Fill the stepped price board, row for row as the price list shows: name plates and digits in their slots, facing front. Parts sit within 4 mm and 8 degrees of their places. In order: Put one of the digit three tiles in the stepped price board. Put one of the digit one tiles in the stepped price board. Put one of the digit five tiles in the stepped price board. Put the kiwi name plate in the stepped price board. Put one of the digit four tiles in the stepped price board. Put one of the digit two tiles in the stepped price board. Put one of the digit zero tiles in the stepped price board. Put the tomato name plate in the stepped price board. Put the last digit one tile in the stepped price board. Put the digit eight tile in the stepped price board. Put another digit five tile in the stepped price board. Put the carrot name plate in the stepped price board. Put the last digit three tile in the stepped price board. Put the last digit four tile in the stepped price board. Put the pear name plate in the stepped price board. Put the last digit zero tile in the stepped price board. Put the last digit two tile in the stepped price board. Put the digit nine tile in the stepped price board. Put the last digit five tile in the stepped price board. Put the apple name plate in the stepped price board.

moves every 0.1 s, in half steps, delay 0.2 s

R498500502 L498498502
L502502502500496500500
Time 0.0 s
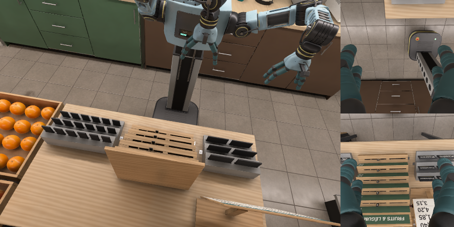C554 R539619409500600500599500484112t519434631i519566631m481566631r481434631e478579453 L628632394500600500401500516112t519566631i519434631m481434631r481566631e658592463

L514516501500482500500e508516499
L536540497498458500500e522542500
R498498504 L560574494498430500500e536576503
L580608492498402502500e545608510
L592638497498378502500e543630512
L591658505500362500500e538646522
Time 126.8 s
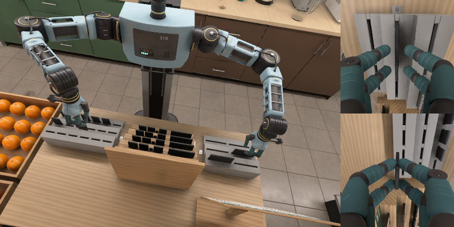C554 R425671357498599490514510598000t519492630i519509631m481507631r481491631e377616422 L614702348500600500486500401018t519517631i519483631m481483631r481518631e619632424

R634464467490500500500
R634466467490500500500
R632466463490500500500e599474429
R632466461490500500500e607470437
R630466459490500498500
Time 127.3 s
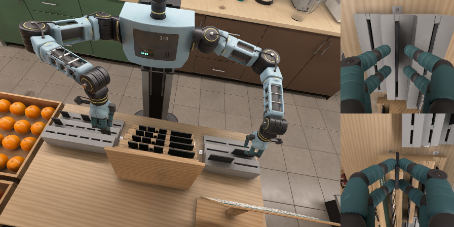C554 R452664350497599484514516598000t519492630i519509631m481507631r481491631e392610405 L614702348500600500486500401018t519517631i519483631m481483631r481518631e619632424

R630466457490500498500
R630470455492500498500
R628476453492498500500 L498498502
R622486453492498500500e632500475
R614498455492500500500e628506485
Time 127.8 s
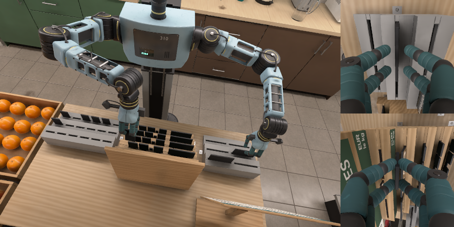C554 R478658341496598479514521597000t519492630i519509631m481507631r481491631e415605393 L614702348500600500486500401018t519517631i519483631m481483631r481518631e619632424

R592514461492500500500
R570528471492500500500
R542532482
R520530490
R504520496
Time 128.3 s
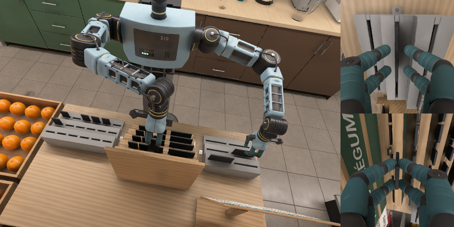C554 R500658332495597475514525596000t519492630i519509631m481507631r481491631e439606389 L614702348500600500486500401018t519517631i519483631m481483631r481518631e619632424

R498510498498500498500
hold
hold
hold
hold
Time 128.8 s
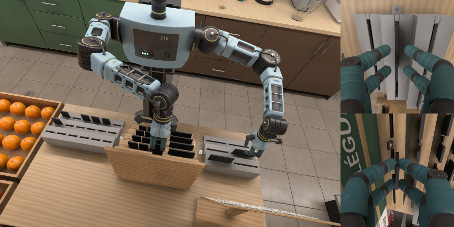C554 R503662330496596474514527595000t519492630i519509631m481507631r481491631e442609388 L614702348500600500486500401018t519517631i519483631m481483631r481518631e619632424

hold
R496498504
R494498504
Rt500510495m500481490r500519489
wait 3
R498500502
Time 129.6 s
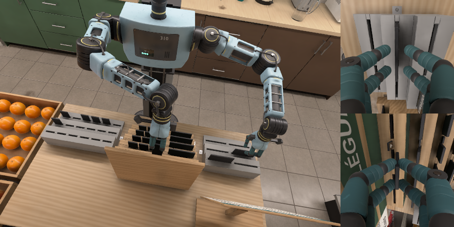C554 R502662330496596473514527595000t519492630i519509631m481507631r481491631e441609388 L614702348500600500486500401018t519517631i519483631m481483631r481518631e619632424

R498500496
R496502492498498500500
R496502490
R496504490
R496506492500498500500
R496508494
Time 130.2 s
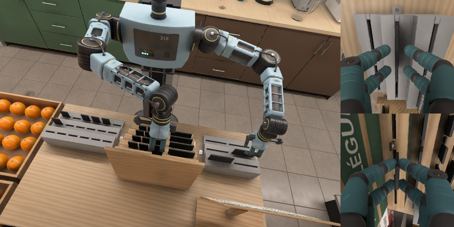C554 R502663328496596473513527595000t519492630i519509631m481507631r481491631e441609388 L614702348500600500486500401018t519517631i519483631m481483631r481518631e619632424

R496510498
R496512500
R496512502
R498512500
R498508498496500500500
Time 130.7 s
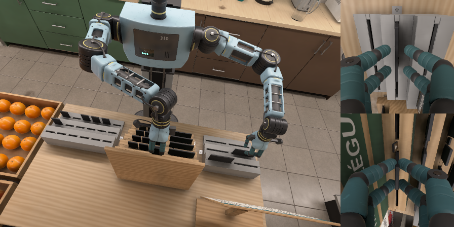C554 R502665327496596473512527595000t519492630i519509631m481507631r481491631e442611388 L614702348500600500486500401018t519517631i519483631m481483631r481518631e619632424

R498506496488500502500
R496504494478500502500
R496504494472500504500
R496506494470500504500
R496508494472500504500e494488502
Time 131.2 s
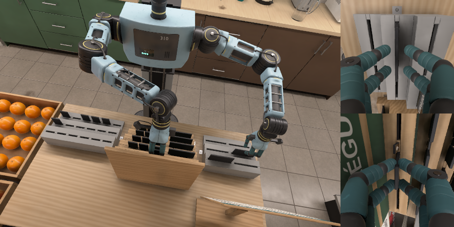C554 R502667326496595468512532594000t519492630i519508630m481507631r481491631e441611388 L614702348500600500486500401018t519517631i519483631m481483631r481518631e619632424

R496510494476500502500e496488502
R496510494482500502500
R496508496488500500500i500485493m500483492
hold
R496502498496500500500
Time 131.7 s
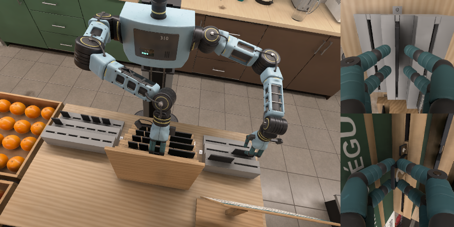C554 R502668324493588453511548587001t519490631i519507629m481506630r481489631e439609388 L614702348500600500486500401018t519517631i519483631m481483631r481518631e619632424

hold
hold
R498502498494502500500t500510496i500490496m500488495r500517492
R498504500492502502500t500503499i500496499m500496499r500506498
R498500500t500499500i500501500m500501500r500499500
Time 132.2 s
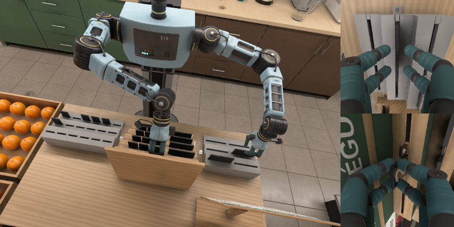C554 R502669324493587450510550586001t519490631i519507629m481506630r481489631e439609388 L614702348500600500486500401018t519517631i519483631m481483631r481518631e619632424

R496494502t500497499i500503500m500503500r500497499
R496482502t500496499i500506500m500505500r500496499
R496470504t500495499i500510501m500510500r500495499
R488458510i500509501m500511500
R474452518502500498500t500498500i500505501m500506501r500499500
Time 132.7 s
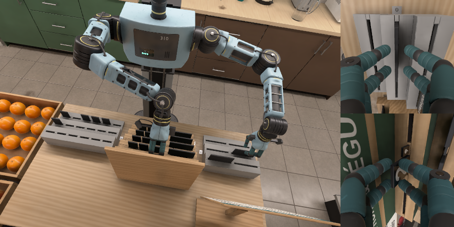C554 R501668324492585448510553584010t519485631i519511630m481510630r481484632e439608388 L614702348500600500486500401018t519517631i519483631m481483631r481518631e619632424

R446462533506500498500
R420482545508500498500
R397506559510500500500e396482519
R383522567512500498500
R377534571514500498500
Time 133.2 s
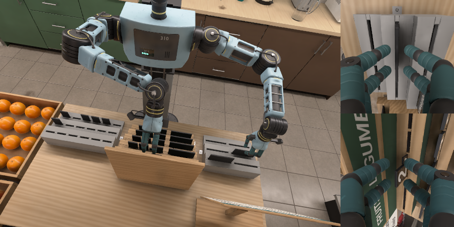C554 R493661329493586450511551585020t519482631i519518631m481518631r481482631e430604390 L614702348500600500486500401018t519517631i519483631m481483631r481518631e619632424

R377540573516502498500
R377544573516502500500
R377546573518502500500
R377546573518500500500e393520563
R377546573520500498500e399522571
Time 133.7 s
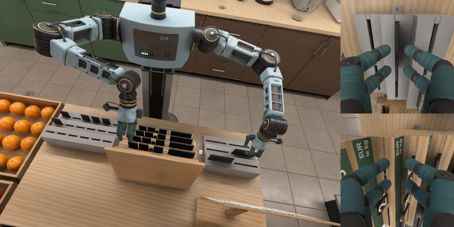C554 R470668343494590457512543589020t519482631i519518631m481518631r481482631e406604397 L614702348500600500486500401018t519517631i519483631m481483631r481518631e619632424

R377544573520500498500
R377546573520502498500
R377546573520502498500
R377546573520502498500
R377546573520500500500
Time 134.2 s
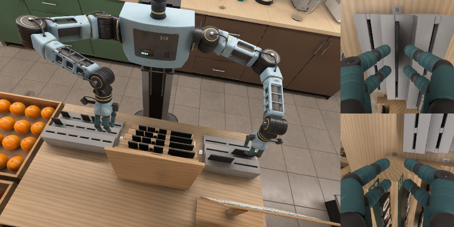C554 R446677357496595468512532594020t519482631i519518631m481518631r481482631e385609412 L614702348500600500486500401018t519517631i519483631m481483631r481518631e619632424

R377546573520500500500
R377546573520500500500
R377546573520500498500
R377546573518502498500
R377548575518502498500
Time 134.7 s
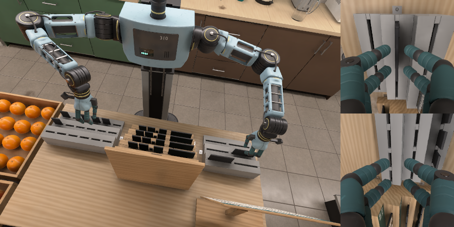C554 R422686371498598480513520597020t519482631i519518631m481518631r481482631e371619434 L614702348500600500486500401018t519517631i519483631m481483631r481518631e619632424

R377546573516502500500
R377546573516500500500e503542606
R379550573514500500500
R383556571514500500500
R391564567514500500500
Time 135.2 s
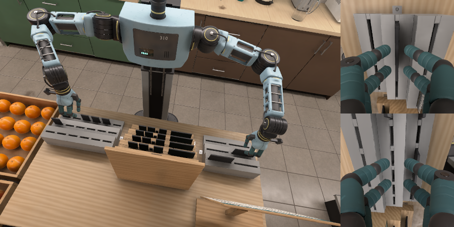C554 R397695386500600491514509599020t519482631i519518631m481518631r481482631e368628458 L614702348500600500486500401018t519517631i519483631m481483631r481518631e619632424

R405570559512500500500
R430574543510500500500
R456574526e498490494
R478562514e494482482
R492546508
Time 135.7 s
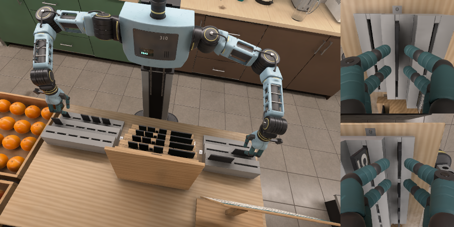C554 R379708397501600499514501599020t519482631i519518631m481518631r481482631e370632471 L614702348500600500486500401018t519517631i519483631m481483631r481518631e619632423

R498526504
hold
hold
hold
R500500502
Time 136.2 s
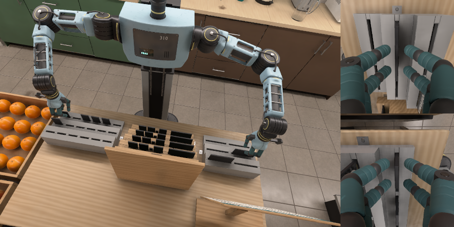C554 R377716398500600500514500599020t519482631i519518631m481518631r481482631e369630468 L614702348500600500486500401018t519517631i519483631m481483631r481518631e619632423

hold
hold
hold
R502500502
R504500500
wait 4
R498502504t500505500i500496501m500494500r500506500
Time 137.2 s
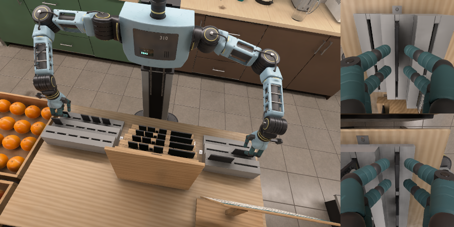C554 R378716398500600500514500599020t519482631i519518631m481518631r481482631e369630468 L614702348500600500486500401018t519517631i519483631m481483631r481518631e619632423

hold
R498504504500502502500t500505500i500496500m500494500r500506500
R498502502t500505500i500494500m500494500r500506500
Rt500505500i500494500m500494500r500506500
R500498502500500500500t500505500i500495500m500494500r500506500
R500486502t500505500i500494500m500499499r500501499
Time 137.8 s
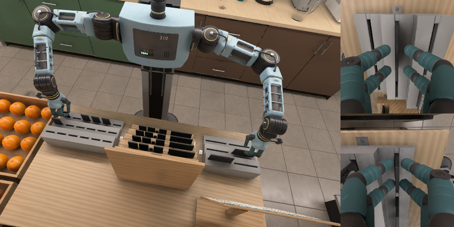C554 R377717398500600500514500599007t519489631i519512631m481510632r481490632e369630468 L614702348500600500486500401018t519517631i519483631m481483631r481518631e619632423

R500472502t500503499i500494498m500493497r500507497
R506448498t500507496i500487494m500485493r500515493
R518430492498500500500t500511493i500480489m500479489r500521489
R544418476t500512493m500479489
R572414461496500500500
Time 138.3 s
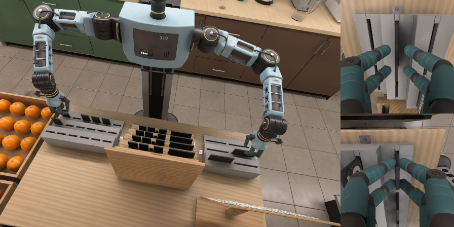C554 R378712398500600500514500599001t519491631i519509632m481509632r481492632e369630469 L614702348500600500486500401018t519517631i519483631m481483631r481518631e619632423

R595420447494500500500t500511495i500482490
R607428439494500500500
R615436435494500500500
R617440435492500500500
R619442435492500500500
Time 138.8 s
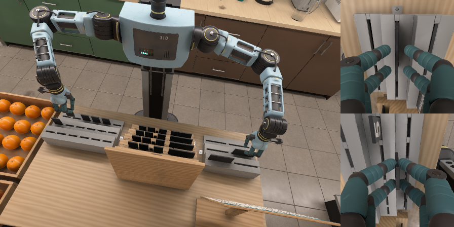C554 R393696389499600497514504599000t519492630i519508631m481508631r481492631e368628463 L614702348500600500486500401018t519517631i519483631m481483631r481518631e619632423

R619444435492500500500
R621444435490500500500e525456380
R621444435490500500500e537454376
R619442435490500500500e547454380
R619442433490500500500e557454383
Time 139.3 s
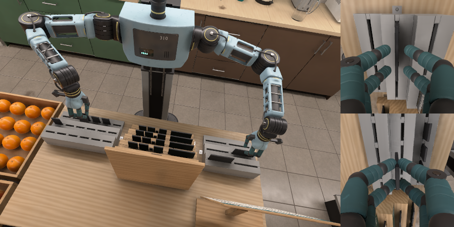C554 R417684374498600491514509599000t519492630i519508631m481508631r481492631e369623440 L614702348500600500486500401018t519517631i519483631m481483631r481518631e619632423

R619444435490500498500e567456389
R619442435490500498500
R619442435488500500500
R619442433488500500500
R619444433490498500500
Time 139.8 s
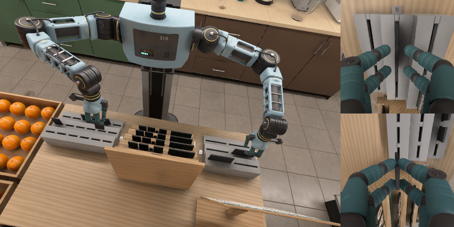C554 R441673360497599485514515598000t519492630i519508631m481508631r481492631e380613417 L614702348500600500486500401018t519517631i519483631m481483631r481518631e619632424

R619444433490498498500e605466425
R619446433490500498500
R619450433490500500500
R615458435490500500500
R609470437
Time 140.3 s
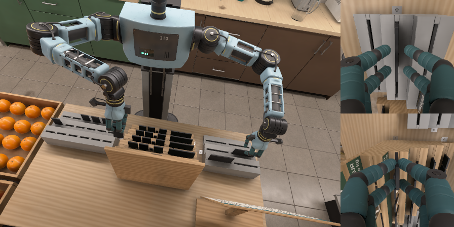C554 R465662346496598479514521597000t519492630i519508631m481508631r481492631e400606400 L614702348500600500486500401018t519517631i519483631m481483631r481518631e619632424

R593492447492500500500
R574512457492500498500e582508477
R546526472492500498500
R522528484
R506520494
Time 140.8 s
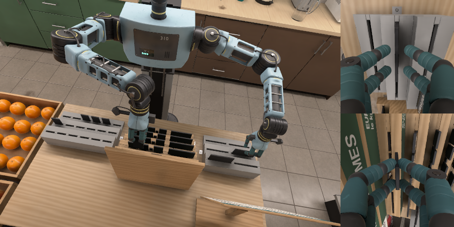C554 R485659334496597475514525596000t519492630i519508631m481508631r481492631e422605391 L614702348500600500486500401018t519517631i519483631m481483631r481518631e619632424

hold
hold
hold
R498500502
hold
hold
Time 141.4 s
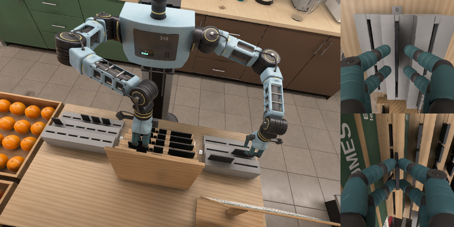C554 R487662332496596473514527595000t519492630i519508631m481508631r481492631e425606390 L614702348500600500486500401018t519517631i519483631m481483631r481518631e619632424

hold
R494498502
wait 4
R498500500
R498500496502500500500
R496500492
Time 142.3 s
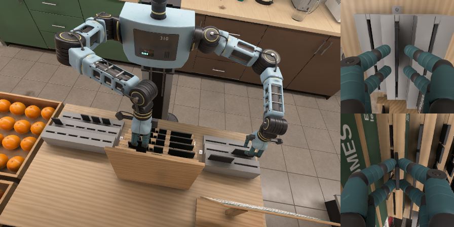C554 R487662332496596473514527595000t519492630i519508631m481508631r481492631e425607390 L614702348500600500486500401018t519517631i519483631m481483631r481518631e619632424

R496502490504500500500
R496504488
R496506490
R496506492502498500500
R496508496
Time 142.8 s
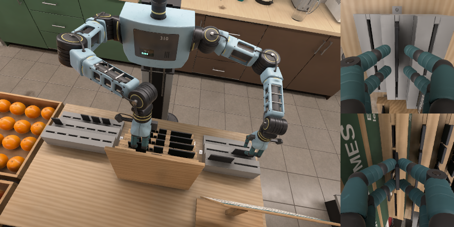C554 R487663330496597475514525596000t519492630i519508631m481508631r481492631e426607389 L614702348500600500486500401018t519517631i519483631m481483631r481518631e619632424

R498510498
R498512500
R498512500500500498500
R498512500
R498508498494500500500
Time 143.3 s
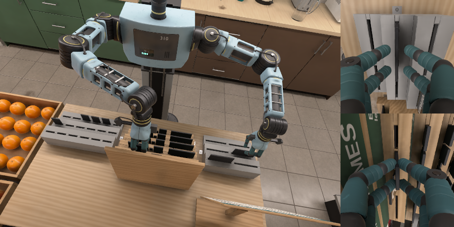C554 R487665329496597476513524596000t519492630i519508631m481508631r481492631e427609389 L614702348500600500486500401018t519517631i519483631m481483631r481518631e619632424

R496504496484500502500
R496502494476500502500t500510496m500479488r500520489
R496504494470500502500
R496506494470500504500
R496508494472500504500i500483491m500481490e494490504
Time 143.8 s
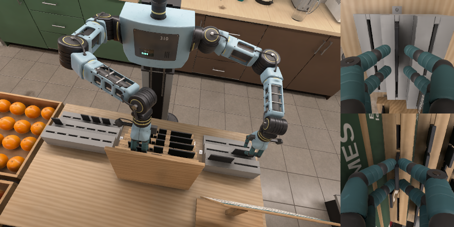C554 R486667328496595470513530595000t519491630i519508631m481508631r481492631e426609389 L614702348500600500486500401018t519517631i519483631m481483631r481518631e619632424

R496510494478500502500e498492502
R498510496484500500500
R498508498t500512494i500485492m500483491r500522488
hold
hold
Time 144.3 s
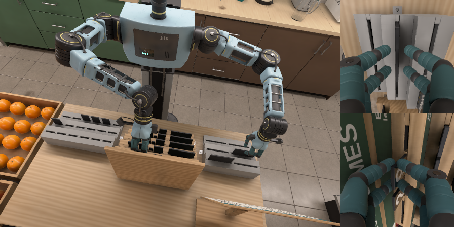C554 R486668326494589455512546588001t519490632i519507630m481507630r481490632e424607390 L614702348500600500486500401018t519517631i519483631m481483631r481518631e619632424

hold
R498504500496500502500t500510495i500489495m500487494r500519490
R498506500494500502500t500504498i500496498m500495498r500507497 L498500502
R498502502t500499500i500501500m500501500r500499500
R498494502494500500500t500497500i500503500m500503500r500497500 L498502502
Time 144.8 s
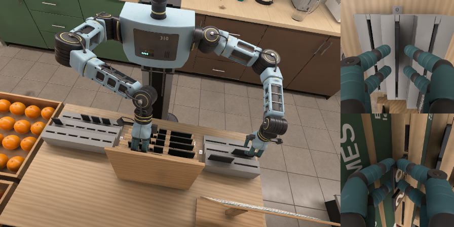C554 R486669326494588453512548587001t519489631i519507629m481507630r481490632e424607390 L614702348500600500486500401018t519517631i519483631m481483631r481518631e619632424

R496482504t500496500i500505500m500505500r500496499
R496470504498500500500t500494499i500509501m500509500r500493498
R486458508500500500500i500509502m500508501r500494499 L498500502
R472452516504500500500t500498500i500505501r500497499 L498502502
R442464531508500500500i500502501 L498504502
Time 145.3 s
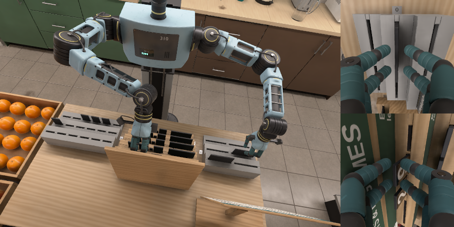C554 R486666326493586450512550586014t519483631i519514630m481514630r481483631e423606390 L614703348500600500486500401018t519517631i519483631m481483631r481518631e619632424

R414482543510500498500r500501500 L496504502
R391506553512500498500e402496537
R377522559514500498500e392504547 L494502502
R371534563516500500500e391512555 L496504502
R371540565518502500500e393522561 L498506502
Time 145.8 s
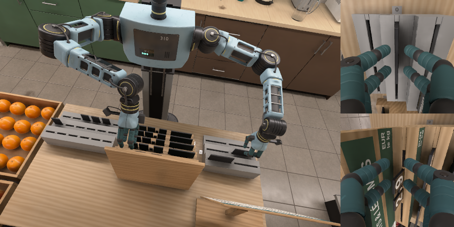C554 R472662333494589455512546588019t519482631i519517631m481517631r481482631e411604395 L614704348500600500486500401018t519517631i519483631m481483631r481518631e619632423

R373544565518502498500e401524567 L498506502
R373544565520502498500e403532575 L498508502
R371544565520500498500e411534581 L498506504
R369546565522500498500e419538585 L498506504
R369546565522500498500e427540589 L498506504
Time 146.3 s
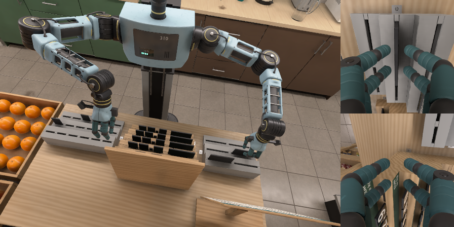C554 R447670345496593465513536593019t519482631i519517631m481517631r481482631e390607408 L613705348500600500486500401018t519517631i519483631m481483631r481518631e618633423

R371546565522500498500e435538593 L498506502
R371544563522500498500 L500506502
R371546563520500500500 L500504502500498500500
R371544563520500500500 L500504502
R371546565520500500500 L500504502
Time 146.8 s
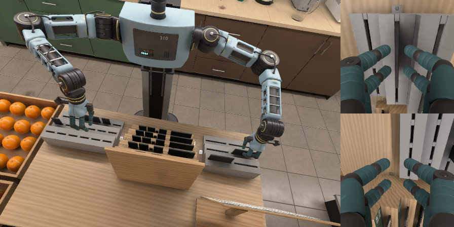C554 R422679358498598478513522597019t519482631i519517631m481517631r481482631e375615426 L613707348500600500486500401018t519517631i519483631m481483631r481518631e618633423

R373544565518500498500 L500504502500500500500
R373546565518500500500 L500504502
R373548563516500500500
R375552561516500500500 L498502502
R385560559514500500500
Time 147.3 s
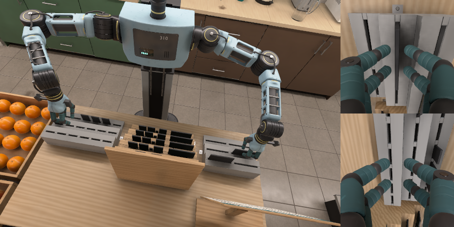C554 R396688371499600490513510599019t519482631i519517631m481517631r481482631e368623445 L613708348500600500486500401018t519517631i519483631m481483631r481518631e618634423

R399568551514500500500 L500502500
R428574539 L500502500
R456574524
R478562512 L500502502
R492546506
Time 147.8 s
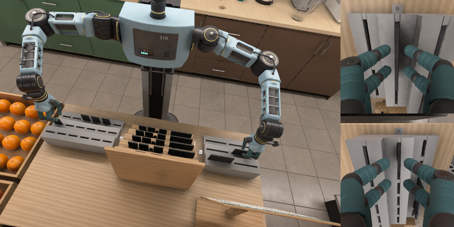C554 R376701381501600499513501599019t519482631i519517631m481517631r481482631e368627456 L613708348500600500486500401018t519517631i519483631m481483631r481518631e618634422

R498526504
hold
hold
hold
hold
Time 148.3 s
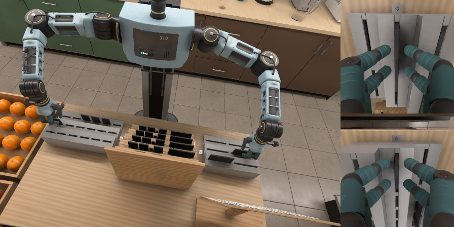C554 R375708382500600500513500599019t519482631i519517631m481517631r481482631e368627454 L613709348500600500486500401018t519517631i519483631m481483631r481518631e618634422

hold
hold
R502498500
R504498500
hold
hold
R500500502
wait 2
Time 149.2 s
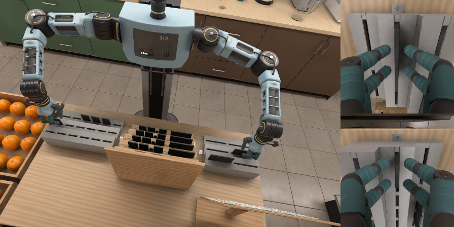C554 R375708382500600500513500599019t519482631i519517631m481517631r481482631e368627454 L613709348500600500486500401018t519517631i519483631m481483631r481518631e618634422

R500502502502502500500t500506500i500495500m500495500r500505500 L500502502t500496500i500504500m500504500r500496500
R498504502 L502506502
R498504502t500506500i500495500r500505500 Lt500496500i500504500m500504500r500496500
Rt500506500i500495500m500495500r500505500 Lt500496500i500504500m500504500r500496500
Rt500506500i500495500m500495500r500505500 Lt500496500i500504500m500504500r500496500
Rt500506500i500495500r500505500 L500498502t500496500i500504500m500504500r500496500
R500488502t500501500i500499500m500495500r500505500 L500490502t500496500i500504500m500504500r500496500
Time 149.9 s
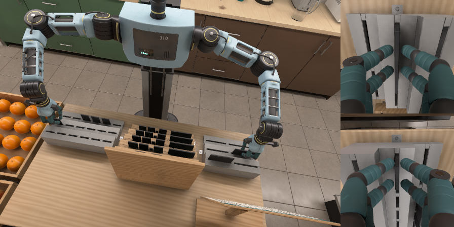C554 R375709382500600501514499599006t519489631i519512631m481512631r481488631e368627453 L614709348500600500486500401009t519513631i519487631m481487631r481513631e618634422

R502476502t500504498i500494497m500496498r500504498 L500478502t500500501i500504500m500505500r500496500
R506452500t500509496i500486494m500489495r500511495 L498460502t500499500i500501500m500501500r500499500
R514434496498500500500t500513493i500480490m500482490r500518490 L492442502t500495497i500508496m500508496r500493496
R540422486496500500500t500514493i500479489m500481490r500519490 L474426502498500500500t500489495i500514493m500514493r500485493
R568420471494500500500 L454418504496502502500t500487494i500519490m500519490r500481490
